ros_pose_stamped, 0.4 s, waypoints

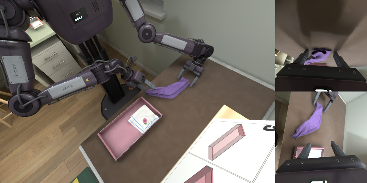R 406 44 169, 55 39 -74, 73 19 65, 69. L 479 301 28, -2 -67 -74, 100 -3 0, 85. Base. Camera 696 -196 736, -46 28 -84, 68 72 -14
right_pose: {position: {x: 0.4062, y: 0.0437, z: 0.1690}, orientation: {x: 0.536, y: 0.762, z: 0.343, w: 0.122}}
right_gripper: {position: 0.0694}
left_pose: {position: {x: 0.4785, y: 0.3008, z: 0.0276}, orientation: {x: 0.670, y: 0.649, z: -0.259, w: 0.251}}
left_gripper: {position: 0.0854}
base: {forward: 0.0000, left: 0.0000, turn_left: 0.000}

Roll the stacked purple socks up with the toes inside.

right_pose: {position: {x: 0.4181, y: 0.0348, z: 0.1717}, orientation: {x: 0.416, y: 0.809, z: 0.366, w: 0.195}}
right_gripper: {position: 0.0756}
left_pose: {position: {x: 0.4788, y: 0.2996, z: 0.0265}, orientation: {x: 0.669, y: 0.650, z: -0.259, w: 0.249}}
left_gripper: {position: 0.0226}
